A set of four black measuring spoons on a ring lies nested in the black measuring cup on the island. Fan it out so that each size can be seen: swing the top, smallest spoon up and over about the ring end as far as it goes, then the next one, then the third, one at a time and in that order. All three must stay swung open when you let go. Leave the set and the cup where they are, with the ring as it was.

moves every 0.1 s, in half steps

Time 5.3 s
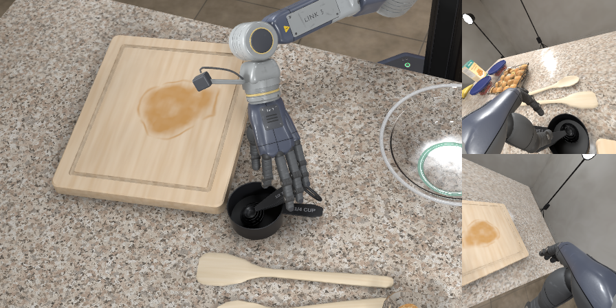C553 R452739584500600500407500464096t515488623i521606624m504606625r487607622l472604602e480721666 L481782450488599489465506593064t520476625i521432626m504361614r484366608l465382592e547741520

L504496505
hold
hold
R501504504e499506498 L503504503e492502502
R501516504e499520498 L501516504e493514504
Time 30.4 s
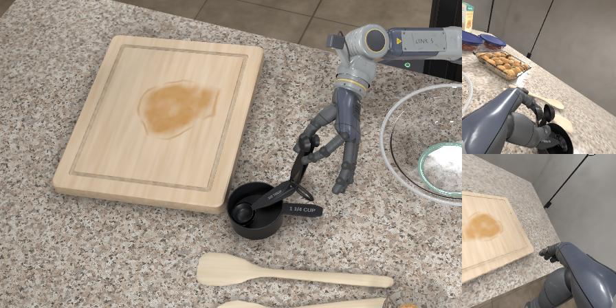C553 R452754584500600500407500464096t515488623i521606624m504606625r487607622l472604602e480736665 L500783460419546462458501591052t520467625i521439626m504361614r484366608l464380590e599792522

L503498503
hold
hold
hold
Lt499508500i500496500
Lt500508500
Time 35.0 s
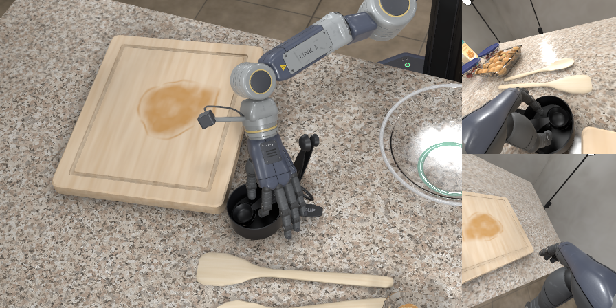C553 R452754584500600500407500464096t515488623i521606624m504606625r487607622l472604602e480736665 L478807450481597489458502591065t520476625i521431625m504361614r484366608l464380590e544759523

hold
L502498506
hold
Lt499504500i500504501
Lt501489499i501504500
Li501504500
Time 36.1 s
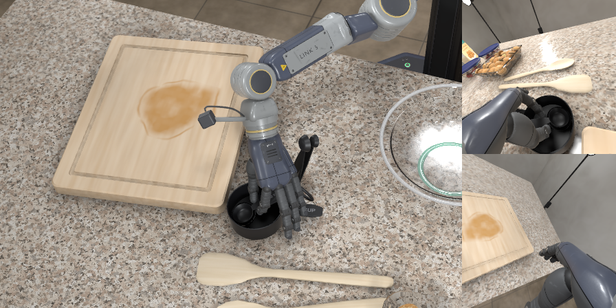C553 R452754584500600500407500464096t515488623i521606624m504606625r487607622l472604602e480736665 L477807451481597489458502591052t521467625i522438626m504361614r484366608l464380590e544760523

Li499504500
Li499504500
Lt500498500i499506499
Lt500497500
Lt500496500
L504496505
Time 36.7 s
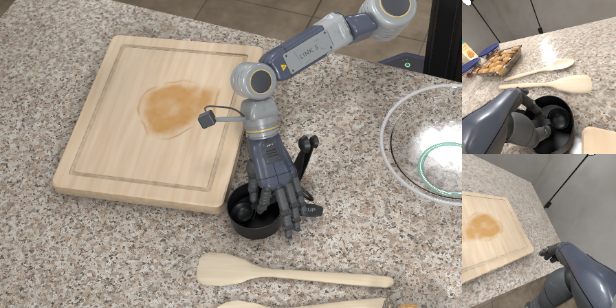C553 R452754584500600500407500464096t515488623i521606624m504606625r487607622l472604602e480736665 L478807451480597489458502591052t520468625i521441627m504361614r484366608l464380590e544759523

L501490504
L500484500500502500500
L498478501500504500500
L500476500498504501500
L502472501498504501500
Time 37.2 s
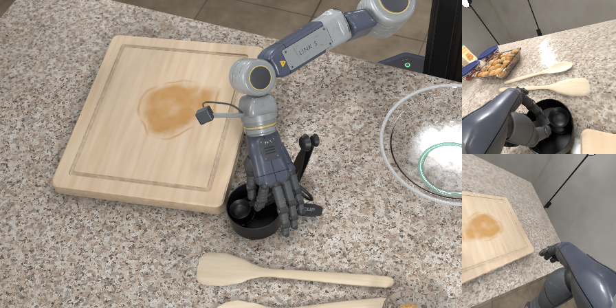C553 R452754584500600500407500464096t515488623i521606624m504606625r487607622l472604602e480736665 L477803450480597489460502592052t520468626i520441627m504361614r484366608l464380590e543757523

L505474503500504500500
L503478503
L503484503
L504490505
hold
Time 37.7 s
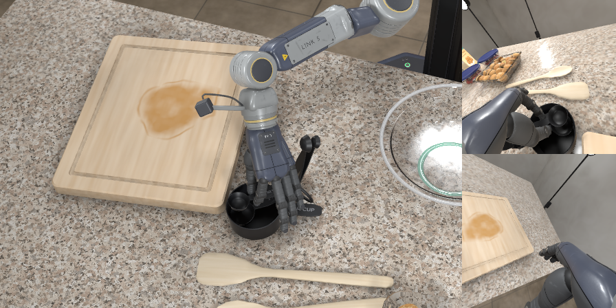C553 R452754584500600500407500464096t515488623i521606624m504606625r487607622l472604602e480736665 L477799450480597490462502592052t520468626i520441627m504361614r484366608l464380590e544756522

hold
hold
L504488505
L506478507499500498500
L508472506501500496500
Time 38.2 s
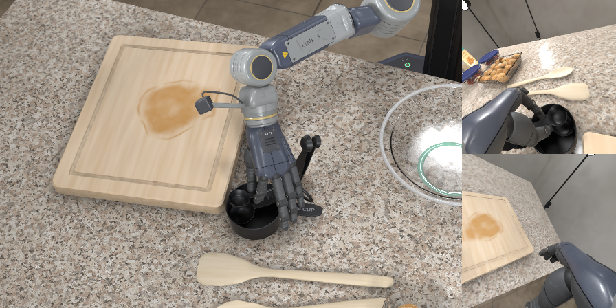C553 R452754584500600500407500464096t515488623i521606624m504606625r487607622l472604602e480736665 L477797450481598490461502592052t520468626i520441627m504361614r484366608l464380590e545755522

L510470507502500493500
L513470509502498493500e493472506
L515468508501498496500e500480500
L519468509e510494491
L520472511e516496485
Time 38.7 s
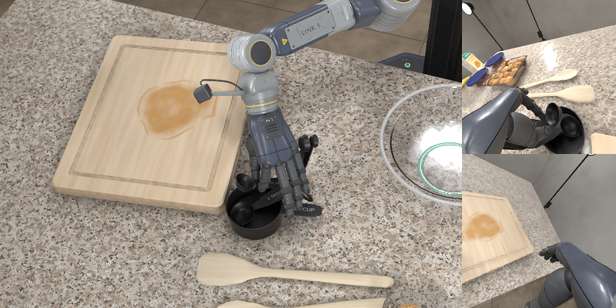C553 R452754584500600500407500464096t515488623i521606624m504606625r487607622l472604602e480736665 L480789451485598491461503592052t520468626i520441627m504361614r484366608l464380590e546751521

L524474510500498500500
L524474512
L525478514499500502500
L527482513496500507500
L529486513493500519500
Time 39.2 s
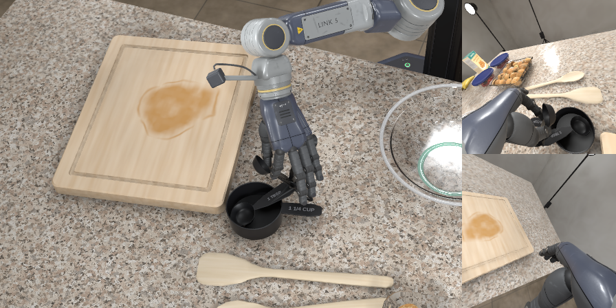C553 R452754584500600500407500464096t515488623i521606624m504606625r487607622l472604602e480736665 L486783454483598489460503591052t520468626i520441627m504361614r484366608l464380590e556753515

L529492513489500528500
L524496512488500531500
L520496511488500531500e563542488
L518498511488500531500e558542494
L517498510489500528500e551538498
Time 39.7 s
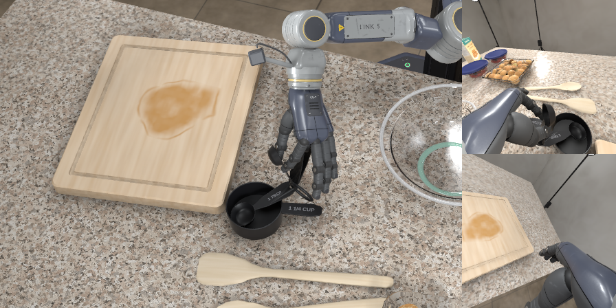C553 R452754584500600500407500464096t515488623i521606624m504606625r487607622l472604602e480736665 L492782456457588478459502591052t520468626i520441627m504361614r484366608l464380590e575765510

L510498507493500519500
hold
hold
hold
hold
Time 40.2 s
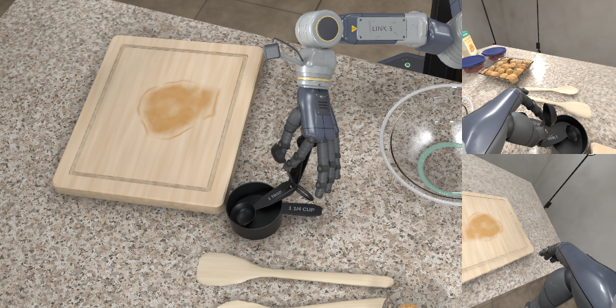C553 R452754584500600500407500464096t515488623i521606624m504606625r487607622l472604602e480736665 L492782456450583476459502591052t520468626i520441627m504361614r484366608l464380590e579768510

hold
L501498502
hold
hold
hold
L503496503499500504500
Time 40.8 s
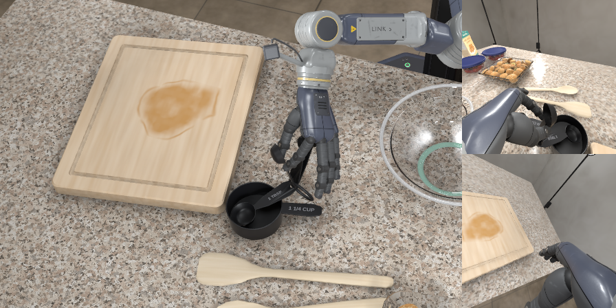C553 R452754584500600500407500464096t515488623i521606624m504606625r487607622l472604602e480736665 L492782456450583476459502591052t520468626i520441627m504361614r484366608l464380590e579768510

L505496503498502507500
L505498503496502509500
L505498503496500509500
L503498503497500505500
hold
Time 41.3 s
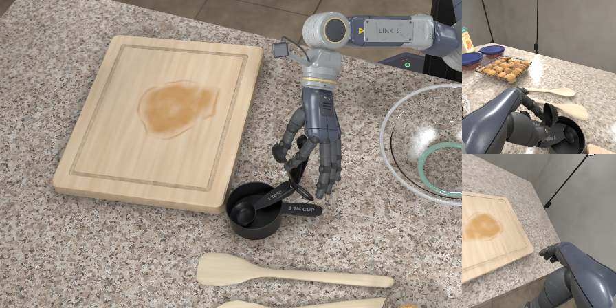C553 R452754584500600500407500464096t515488623i521606624m504606625r487607622l472604602e480736665 L493782456444579474459501591052t520468626i520441627m504361614r484366608l464380590e582771510

hold
L496496499502500493500
L489496497506500484500
L482496497510500476500
L482496495511502474500
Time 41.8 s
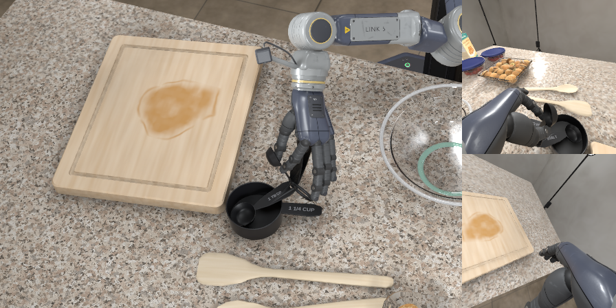C553 R452754584500600500407500464096t515488623i521606624m504606625r487607622l472604602e480736665 L491782455453586478460501591052t520468626i520441627m504361614r484366608l464380590e576766510

L486496496508502479500
L491498498504500486500
L498498501501500496500
L506498505497500505500
L512498507493500512500
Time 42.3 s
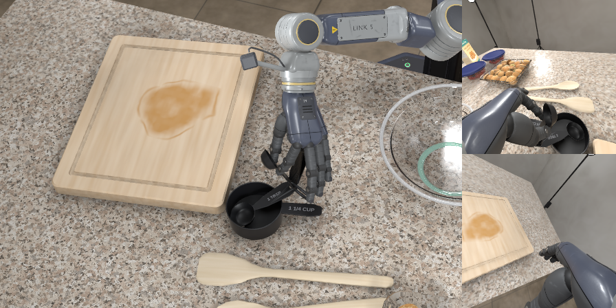C553 R452754584500600500407500464096t515488623i521606624m504606625r487607622l472604602e480736665 L489782454460590481461502592052t520468626i520441627m504361614r484366608l464380590e570762510

L517500508493500519500e540522495
L521500508490500524500e549534498
L524498510489500526500e553544503
L522498512489500528500e550546508
L522500512489500528500e547544511
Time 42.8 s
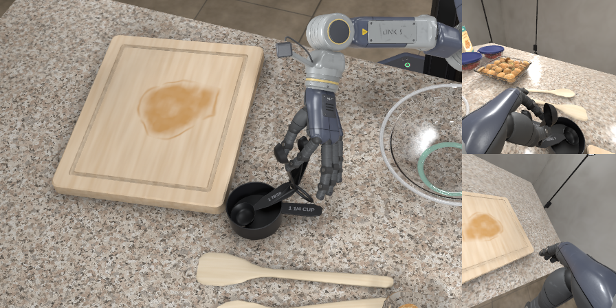C553 R452754584500600500407500464096t515488623i521606624m504606625r487607622l472604602e480736665 L494782456441576473460501592052t520468626i520441627m504361614r484366608l464380590e583772511

L520502511490500524500
L517502510492500521500
L513500509494500516500
L510500505497500511500
L505498503497500505500
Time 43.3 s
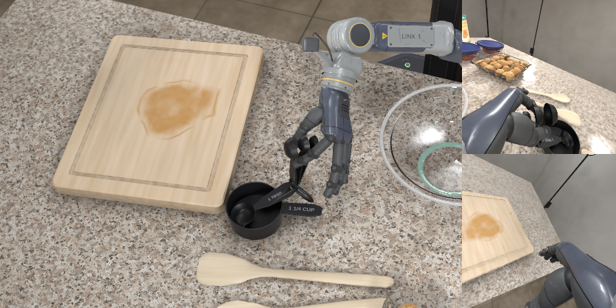C553 R452754584500600500407500464096t515488623i521606624m504606625r487607622l472604602e480736665 L497782457430564469460500592052t520468626i520441627m504361614r484366608l464380590e592781514

hold
L501498504
hold
hold
hold
L501498504500498500500
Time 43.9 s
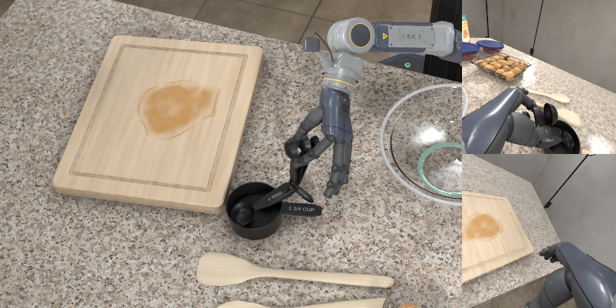C553 R452754584500600500407500464096t515488623i521606624m504606625r487607622l472604602e480736665 L497782457430564469460501592052t520468626i520441627m504361614r484366608l464380590e592781514

L501498504501496502500
L501498504499496502500
L504498505499496502500
L506498507499498502500
L506498505499500502500
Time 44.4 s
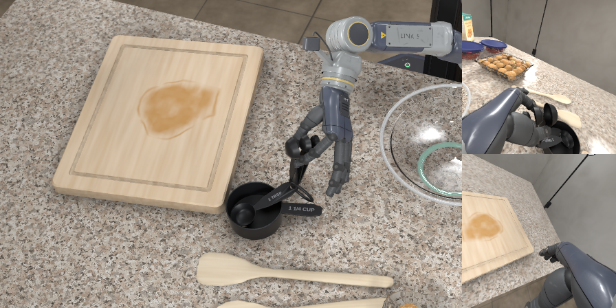C553 R452754584500600500407500464096t515488623i521606624m504606625r487607622l472604602e480736665 L497783458430563466457500590052t520468626i520441627m504361614r484366608l464380590e592782515

hold
hold
L501498504498500501500
L503500503
L504500505498500501500
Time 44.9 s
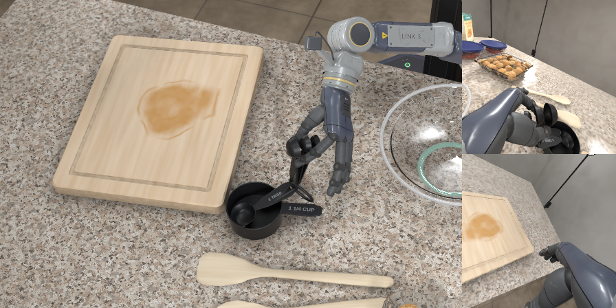C553 R452754584500600500407500464096t515488623i521606624m504606625r487607622l472604602e480736665 L498783458429562466457501590052t520468626i520441627m504361614r484366608l464380590e593783515

hold
L503498503498500501500
hold
hold
hold
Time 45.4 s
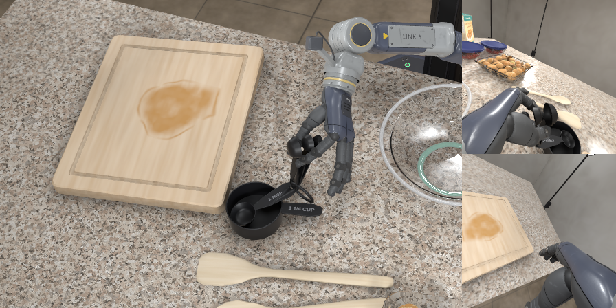C553 R452754584500600500407500464096t515488623i521606624m504606625r487607622l472604602e480736665 L498783458429561465457502590052t520468626i520441627m504361614r484366608l464380590e593784516

L499496502501500498500
L494494500503500495500
L489492497504500491500
L487492498506500486500e474466482
L489492499506500486500
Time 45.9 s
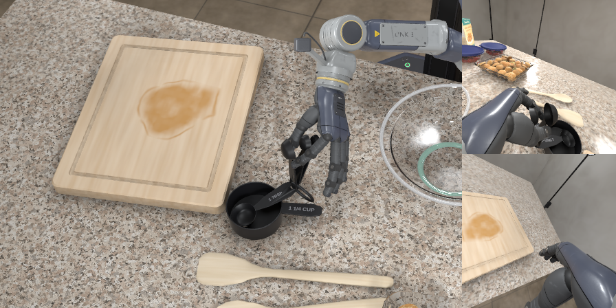C553 R452754584500600500407500464096t515488623i521606624m504606625r487607622l472604602e480736665 L495782457434568468457502590052t520468626i520441627m504361614r484366608l464380590e589779513

L492494500503502489500
L498496501502500493500
L501496502
L501496502500500500500
hold
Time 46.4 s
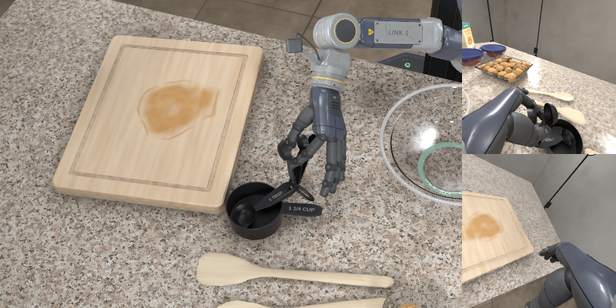C553 R452754584500600500407500464096t515488623i521606624m504606625r487607622l472604602e480736665 L495782457437572469458502591052t520468626i520441627m504361614r484366608l464380590e587776512

Lt500501500l500499499
hold
hold
L501498502501500498500t500501499
L499498502501500496500i500503499
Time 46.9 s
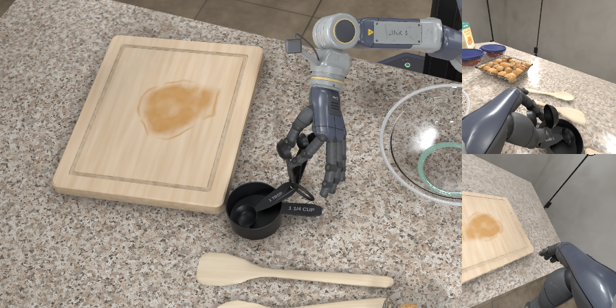C553 R452754584500600500407500464096t515488623i521606624m504606625r487607622l472604602e480736665 L494782457438572470458502591054t520471626i520443626m504361614r484366608l464380589e586776512

L496496501503500495500t500499499i500504499
L496496501502500493500
L496498501
L499498502
hold
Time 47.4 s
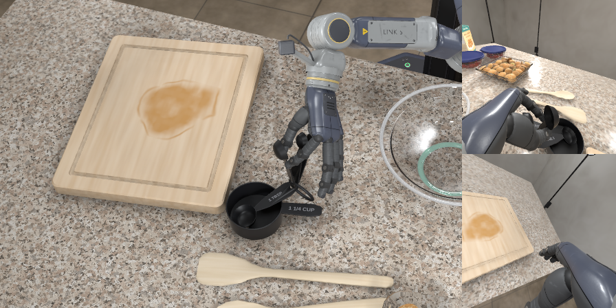C553 R452754584500600500407500464096t515488623i521606624m504606625r487607622l472604602e480736665 L493782456441575470458503591054t520472625i521445626m504361614r484366608l464380589e584774511

hold
hold
hold
L500498500504502499500
L497498497507502496500
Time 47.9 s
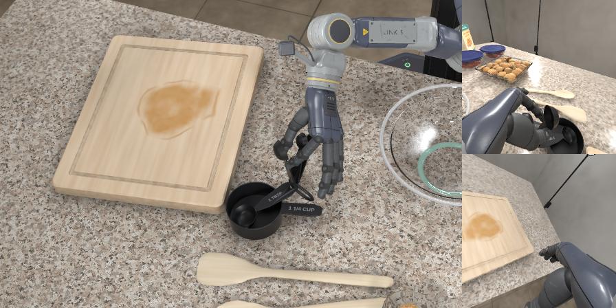C553 R452754584500600500407500464096t515488623i521606624m504606625r487607622l472604602e480736665 L493782456441576472459501591054t520472625i521445626m504361614r484366608l464380589e584774511

L494498495508502493500
L493498496508504491500
L494498495507504490500
L495496497506502492500
hold
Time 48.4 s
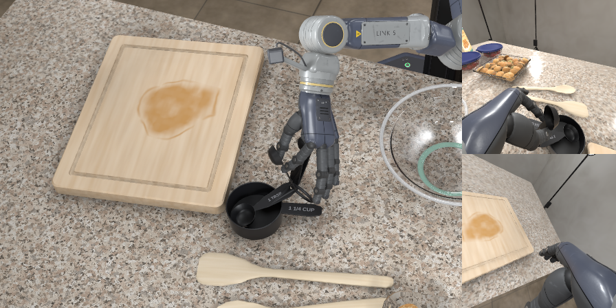C553 R452754584500600500407500464096t515488623i521606624m504606625r487607622l472604602e480736665 L492783454446582479461498592054t520472625i521445626m504361614r484366608l464380589e579769510

hold
hold
L506498505497500505500
L510500505496500509500
L514498506494500514500e528518502
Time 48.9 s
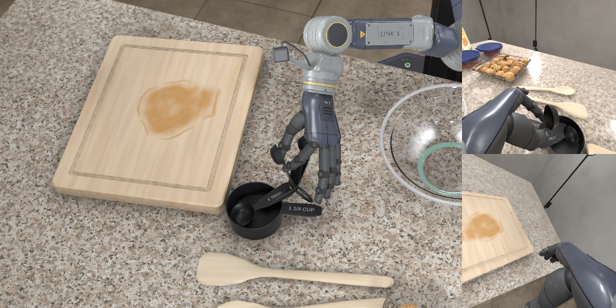C553 R452754584500600500407500464096t515488623i521606624m504606625r487607622l472604602e480736665 L493782455443579478461498592054t520472625i521445626m504361614r484366608l464380589e581771511

L515498510492500517500
L517500510491500519500
L517500510493500519500
L517500508492500517500
L512500507494500516500
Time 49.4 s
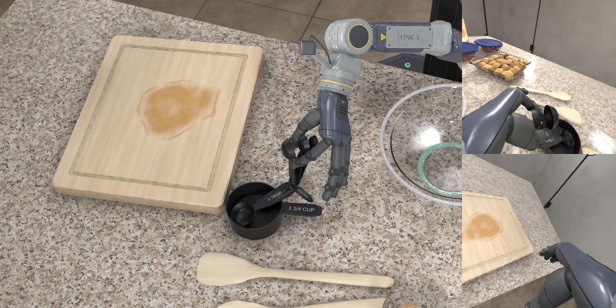C553 R452754584500600500407500464096t515488623i521606624m504606625r487607622l472604602e480736665 L496782456430566472461498592054t520472625i521445626m504361614r484366608l464380589e590779513

L510500507496500514500
L510500505496500509500
L506500507497500505500
L506498505497500503500
L503498503499500502500
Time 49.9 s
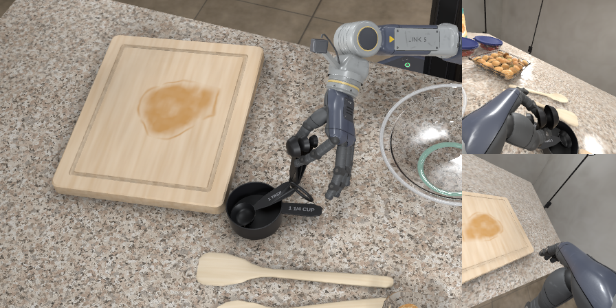C553 R452754584500600500407500464096t515488623i521606624m504606625r487607622l472604602e480736665 L498783457426561470461498592054t520472625i521445626m504361614r484366608l464380589e594784516

hold
hold
L494496500502500493500e488480489
L489494497506500486500
L484494496508500479500
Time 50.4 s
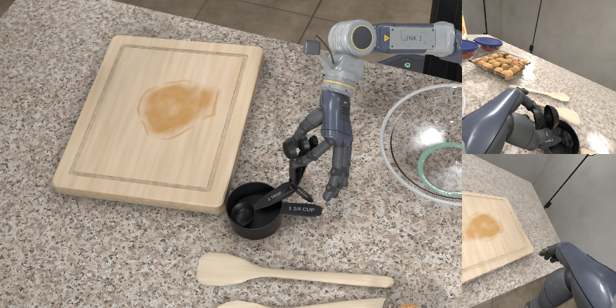C553 R452754584500600500407500464096t515488623i521606624m504606625r487607622l472604602e480736665 L496783456431567473461497592054t520472625i521445626m504361614r484366608l464380589e592781514

L480496495510500476500
L480494495508500477500
L484494496508500479500
L489496499506500484500
L496498501502500491500
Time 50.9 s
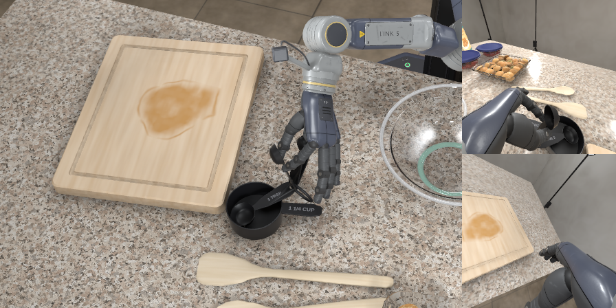C553 R452754584500600500407500464096t515488623i521606624m504606625r487607622l472604602e480736665 L492782455444580478461498592054t520472625i521445626m504361614r484366608l464380589e581771510

L503498503498500501500
L508498506496500509500
L515500508494500516500e528520504
L519500507493500519500
L517500510492500521500
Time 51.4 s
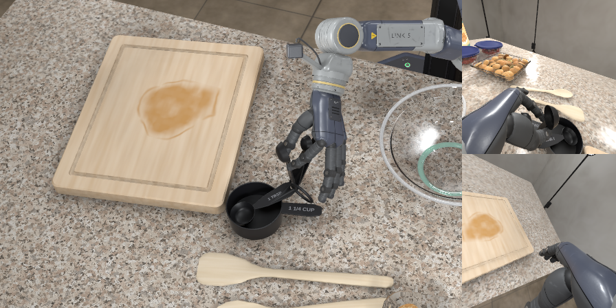C553 R452754584500600500407500464096t515488623i521606624m504606625r487607622l472604602e480736665 L495783455436572474461498592054t520472625i521445626m504361614r484366608l464380589e587775511

L515500510491500519500
L513500509494500514500
L510500505495500512500
L507498504496500509500
L506498505
